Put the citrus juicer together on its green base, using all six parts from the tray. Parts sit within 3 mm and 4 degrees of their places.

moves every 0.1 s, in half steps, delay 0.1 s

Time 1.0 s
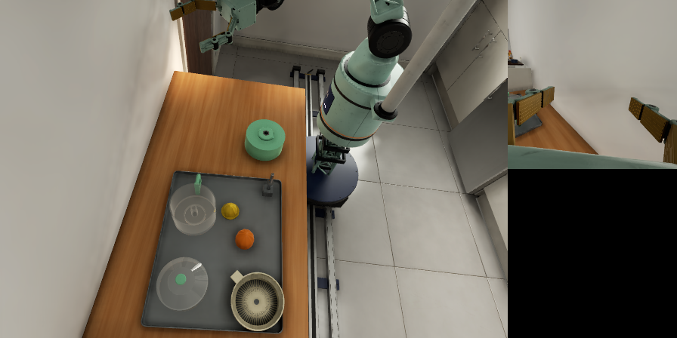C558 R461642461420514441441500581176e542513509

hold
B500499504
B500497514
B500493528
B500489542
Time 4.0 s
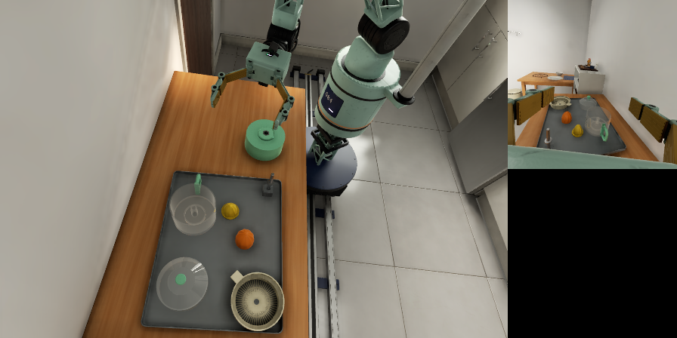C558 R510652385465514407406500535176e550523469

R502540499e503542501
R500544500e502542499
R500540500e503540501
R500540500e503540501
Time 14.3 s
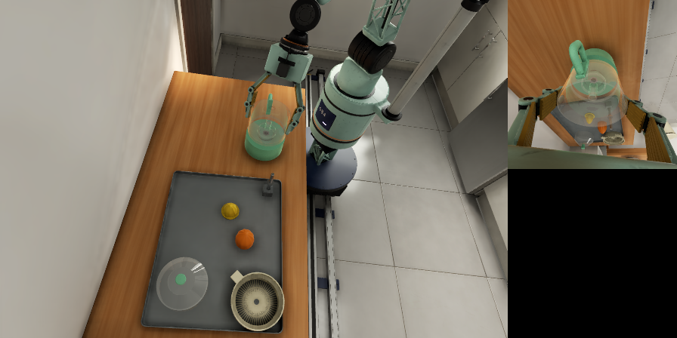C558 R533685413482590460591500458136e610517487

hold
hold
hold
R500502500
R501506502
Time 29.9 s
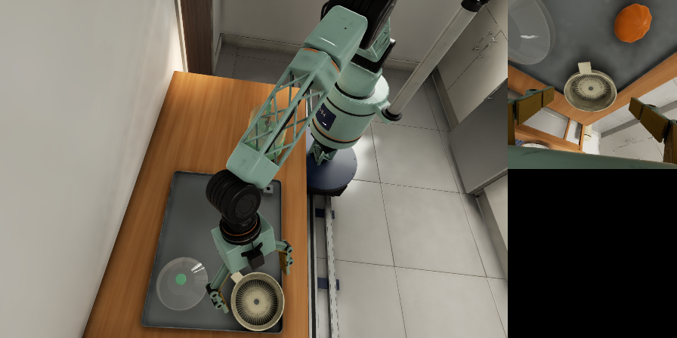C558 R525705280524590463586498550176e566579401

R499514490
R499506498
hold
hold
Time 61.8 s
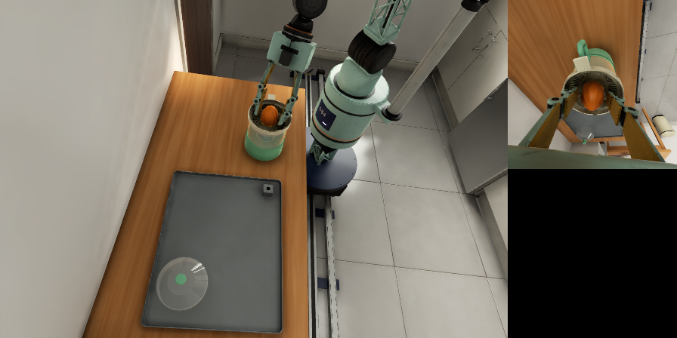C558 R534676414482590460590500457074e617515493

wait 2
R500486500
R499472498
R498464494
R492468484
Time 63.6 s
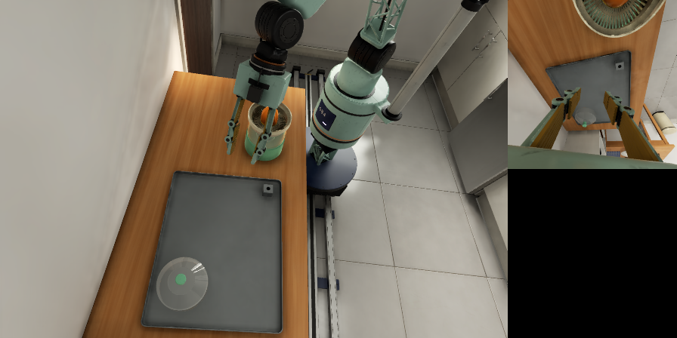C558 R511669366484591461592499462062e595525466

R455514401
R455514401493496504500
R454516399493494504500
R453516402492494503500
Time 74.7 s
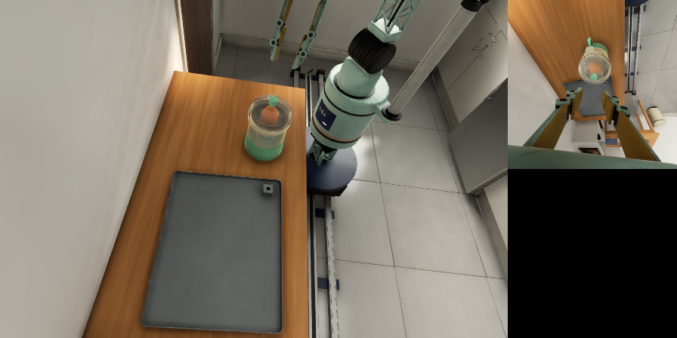C558 R538624422480588457591501458052e651513515

R501482504
hold
hold
hold
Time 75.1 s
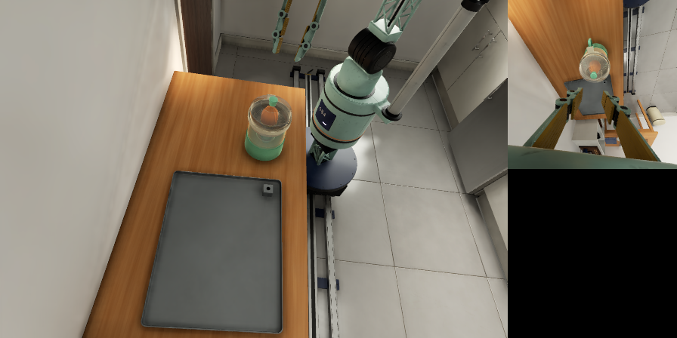C558 R538620423480588457591501458052e653513516

hold
hold
hold
hold
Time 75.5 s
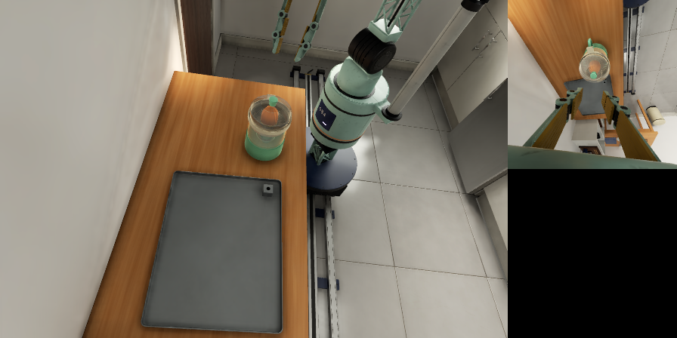C558 R538620423480588457591500458052e653513516

hold
hold
hold
hold
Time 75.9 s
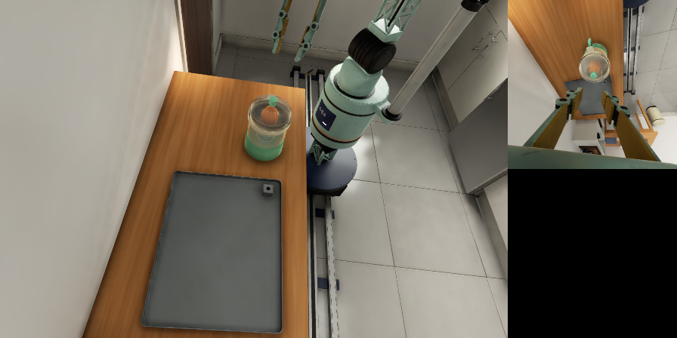C558 R538620423480588457591500458052e653513516

done
